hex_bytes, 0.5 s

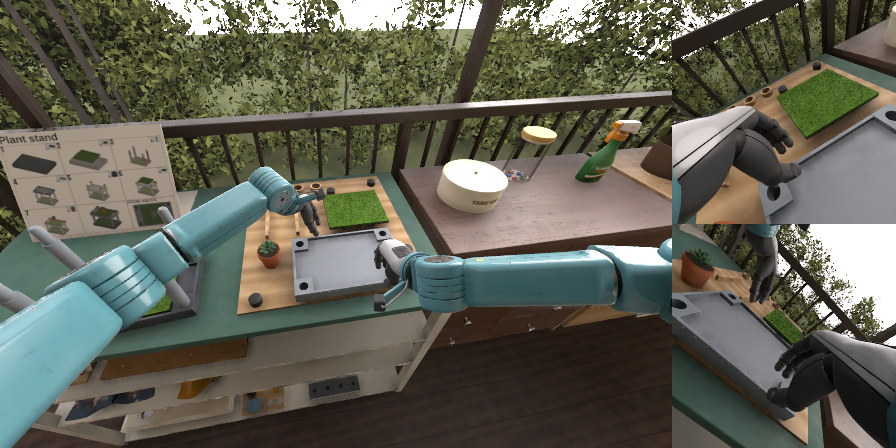R 112 483 346, -3 98 21, -17 -21 96, 26, tips 15 26 124, 24 67 125, 6 67 125. L -57 484 496, 35 93 -8, 12 -13 -98, 25, tips 15 -27 124, 24 -67 125, 6 -67 125. Base. Head 0 44. Camera 559, 0 69 72, 100 0 0

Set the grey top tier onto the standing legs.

8007B996B7FE80B810BAC8008008008008008008008008007807CC951800800800BBE800800800800800800800800800800800800800800
